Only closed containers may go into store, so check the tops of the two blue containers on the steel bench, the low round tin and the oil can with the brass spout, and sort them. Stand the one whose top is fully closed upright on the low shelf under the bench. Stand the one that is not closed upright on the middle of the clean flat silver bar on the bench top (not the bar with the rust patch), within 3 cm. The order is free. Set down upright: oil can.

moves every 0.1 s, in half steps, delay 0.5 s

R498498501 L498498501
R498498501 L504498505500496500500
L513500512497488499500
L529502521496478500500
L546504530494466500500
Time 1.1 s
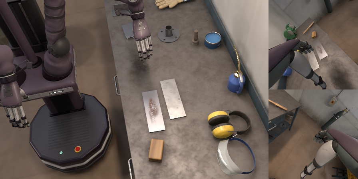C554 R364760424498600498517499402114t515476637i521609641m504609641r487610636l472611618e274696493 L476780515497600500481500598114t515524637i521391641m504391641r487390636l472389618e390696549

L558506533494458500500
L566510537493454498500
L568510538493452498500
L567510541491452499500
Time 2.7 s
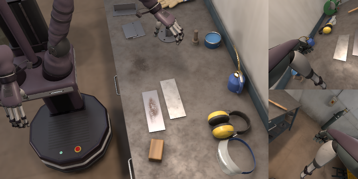C554 R364760424498600498517499402114t515476637i521609641m504609641r487610636l472611618e274696493 L513785534504599485413511549114t515524637i521391641m504391640r487390636l472389618e408701540

L567508541493450498500
L568508538492450497500
L568510538492450497500
L566512539492450497500
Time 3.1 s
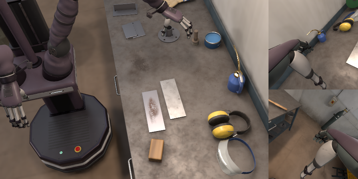C554 R364760424498600498517499402114t515476637i521609641m504609641r487610636l472611618e274696493 L525787541508598482403512522114t515524637i521391641m504391640r487390636l472389618e414704536

L566514539493450498500
L566516537491450499500
L564520538493450498500
L560524535493450498500
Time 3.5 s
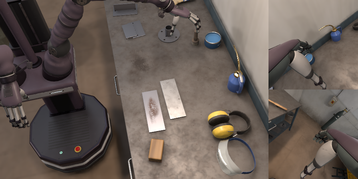C554 R364760424498600498517499402114t515476637i521609641m504609641r487610636l472611618e274696493 L535788546513597481401513497114t515524637i521391641m504391640r487390636l472389618e420707533

L558526533493450498500
L558528533493452498500
L557532532493452498500
L557536532493450498500
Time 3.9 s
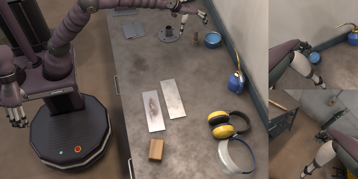C554 R364760424498600498517499402114t515476637i521609641m504609641r487610636l472611618e274696493 L548792554519596481407512466114t515524637i521391641m504391640r487390636l472389618e431716525

L556540530491450499500
L554544529491450499500
L551546527491452499500
L547550527493454498500
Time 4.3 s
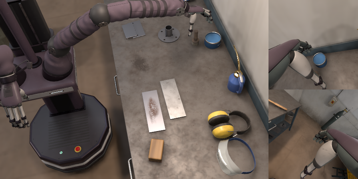C554 R364760424498600498517499402114t515476637i521609641m504609641r487610636l472611618e274696493 L557796559524596483418510444114t515524637i521391641m504391640r487390636l472389618e439725518

L537544524495460498500
L526536518495468498500
L517522511497478497500
hold
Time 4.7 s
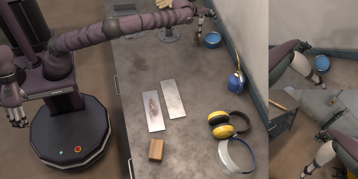C554 R364760424498600498517499402114t515476637i521609641m504609641r487610636l472611618e274696493 L568803565529595485439506421114t515524637i521391641m504391640r487390636l472389618e451747514

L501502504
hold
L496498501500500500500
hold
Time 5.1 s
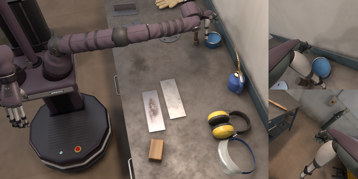C554 R364760424498600498517499402114t515476637i521609641m504609641r487610636l472611618e274696493 L574810568532594489456504410114t515524637i521391641m504391640r487390636l472389618e457760517

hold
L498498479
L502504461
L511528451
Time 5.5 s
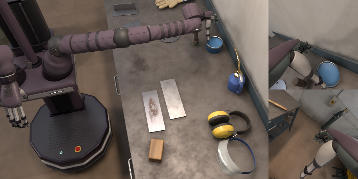C554 R364760424498600498517499402114t515476637i521609641m504609641r487610636l472611618e274696493 L574811569533594489458504409114t515524637i521391641m504391640r487390636l472389618e457762518

L520556458
L522580472
L515588488
L506578500
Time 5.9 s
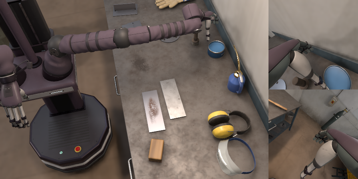C554 R364760424498600498517499402114t515476637i521609641m504609641r487610636l472611618e274696493 L574811567532594489458504409114t515524637i521391641m504391640r487390636l472389618e457762517

L498564501
L499562496t497494503
R503500501 Lt495487506
Lt494482508
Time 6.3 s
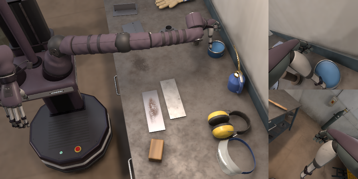C554 R364760424498600498517499402114t515476637i521609641m504609641r487610636l472611618e274696493 L578821561532594490458505409114t516527636i521391641m504391641r487390636l472389618e458770517

Lt496489504
R494496502 L498492501t500499500
R492498501 Lt501504499
hold
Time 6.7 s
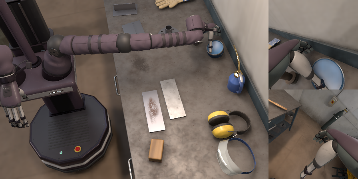C554 R363760424498600498517499402114t515476637i521609641m504609641r487610636l472611618e274696493 L578825560531594485456500410114t520537631i521391641m504391640r487390636l472389618e459772519

L497498503
hold
hold
hold
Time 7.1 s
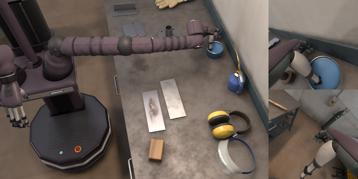C554 R364760424498600498517499402114t515476637i521609641m504609641r487610636l472611618e274696493 L578830560532594489458504410114t514521638i521391641m504391640r487390636l472389618e459775517

L495494504
hold
hold
hold
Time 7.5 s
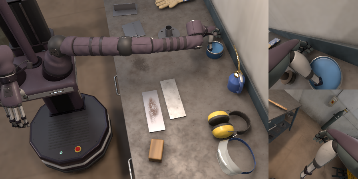C554 R364760424498600498517499402114t515476637i521609641m504609641r487610636l472611618e274696493 L578830560532594489458504409114t515524637i521391641m504391640r487390636l472389618e459775516

hold
hold
hold
hold
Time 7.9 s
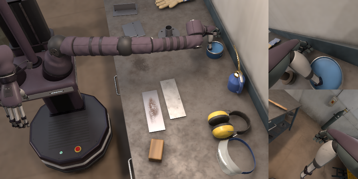C554 R364760424498600498517499402114t515476637i521609641m504609641r487610636l472611618e274696493 L578830561532594489458504409114t515524637i521391641m504391640r487390636l472389618e459774516

hold
hold
hold
hold
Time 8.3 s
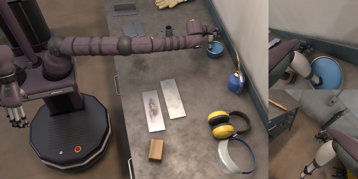C554 R364760424498600498517499402114t515476637i521609641m504609641r487610636l472611618e274696493 L578830561532594489458504409114t515524637i521391641m504391640r487390636l472389618e459774516

hold
hold
hold
hold
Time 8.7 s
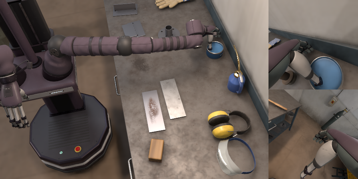C554 R364760424498600498517499402114t515476637i521609641m504609641r487610636l472611618e274696493 L578830561532594489458504409114t515524637i521391641m504391640r487390636l472389618e459774516

hold
hold
hold
hold
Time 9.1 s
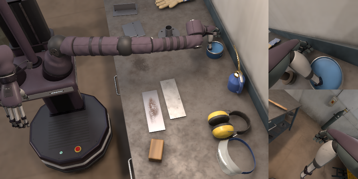C554 R364760424498600498517499402114t515476637i521609641m504609641r487610636l472611618e274696493 L578830561532594489458504409114t515524637i521391641m504391640r487390636l472389618e459774516

hold
hold
hold
hold
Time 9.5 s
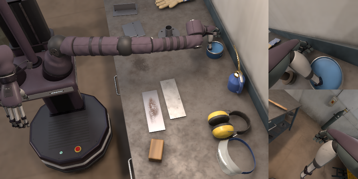C554 R364760424498600498517499402114t515476637i521609641m504609641r487610636l472611618e274696493 L578830561532594489458504409114t515524637i521391641m504391640r487390636l472389618e459774516

hold
hold
hold
hold
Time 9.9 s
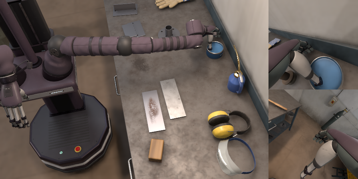C554 R364760424498600498517499402114t515476637i521609641m504609641r487610636l472611618e274696493 L578830561532594489458504409114t515524637i521391641m504391640r487390636l472389618e459774516

hold
hold
hold
hold
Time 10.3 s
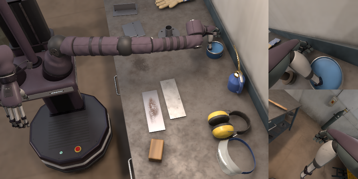C554 R364760424498600498517499402114t515476637i521609641m504609641r487610636l472611618e274696493 L578830561532594489458504409114t515524637i521391641m504391640r487390636l472389618e459774516

hold
hold
hold
hold
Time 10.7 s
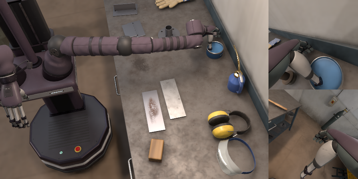C554 R364760424498600498517499402114t515476637i521609641m504609641r487610636l472611618e274696493 L578830561532594489458504409114t515524637i521391641m504391640r487390636l472389618e459774516

hold
hold
hold
hold
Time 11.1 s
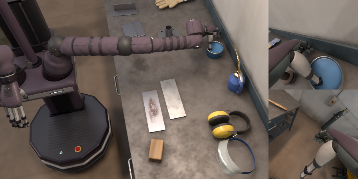C554 R364760424498600498517499402114t515476637i521609641m504609641r487610636l472611618e274696493 L578830561532594489458504409114t515524637i521391641m504391640r487390636l472389618e459774516

hold
hold
hold
hold
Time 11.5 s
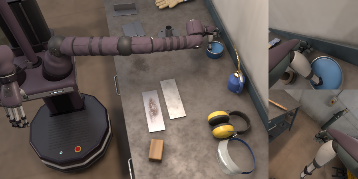C554 R364760424498600498517499402114t515476637i521609641m504609641r487610636l472611618e274696493 L578830561532594489458504409114t515524637i521391641m504391640r487390636l472389618e459774516

hold
hold
L496478501
L496456501
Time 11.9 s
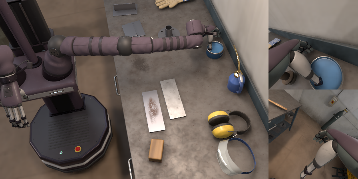C554 R364760424498600498517499402114t515476637i521609641m504609641r487610636l472611618e274696493 L578830561532594489458504409114t515524637i521391641m504391640r487390636l472389618e459774516

L498430501
L497420493
L495434470
L493456443
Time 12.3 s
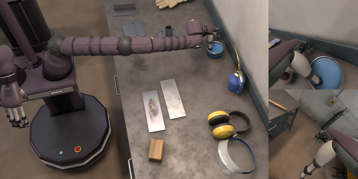C554 R364760424498600498517499402114t515476637i521609641m504609641r487610636l472611618e274696493 L578830561532594489458504409114t515524637i521391641m504391640r487390636l472389618e459774516

L491482433
L492494441
L492498462
L495500482
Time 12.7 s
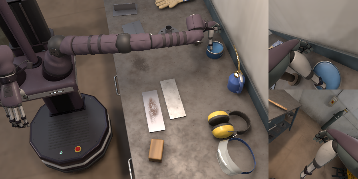C554 R364760424498600498517499402114t515476637i521609641m504609641r487610636l472611618e274696493 L578818560533594489458504409114t515524637i521391641m504391640r487390636l472389618e458768516

hold
hold
hold
hold
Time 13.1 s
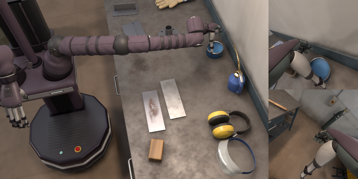C554 R364760424498600498517499402114t515476637i521609641m504609641r487610636l472611618e274696493 L577816550532594489458504409114t515524637i521391641m504391640r487390636l472389618e456766510

hold
hold
L496498500
hold
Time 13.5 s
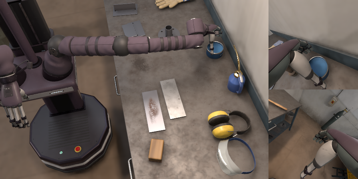C554 R364760424498600498517499402114t515476637i521609641m504609641r487610636l472611618e274696493 L577817549532594489458504409114t515524637i521391641m504391640r487390636l472389618e456766509

hold
L498496501
hold
hold
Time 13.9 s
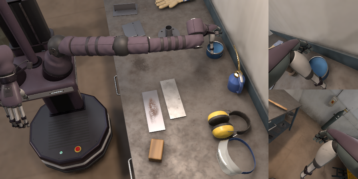C554 R364760424498600498517499402114t515476637i521609641m504609641r487610636l472611618e274696493 L577817549532594489458504409114t515524637i521391641m504391640r487390636l472389618e456766509

hold
hold
hold
hold
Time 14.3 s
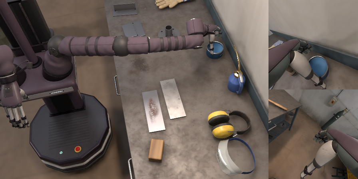C554 R364760424498600498517499402114t515476637i521609641m504609641r487610636l472611618e274696493 L577817548532594489458504410114t515524637i521391641m504391640r487390636l472389618e456766509

hold
hold
hold
hold
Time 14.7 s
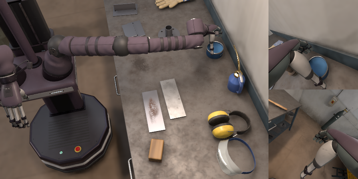C554 R364760424498600498517499402114t515476637i521609641m504609641r487610636l472611618e274696493 L577817549532594489458504409114t515524637i521391641m504391640r487390636l472389618e456766509

hold
hold
hold
hold
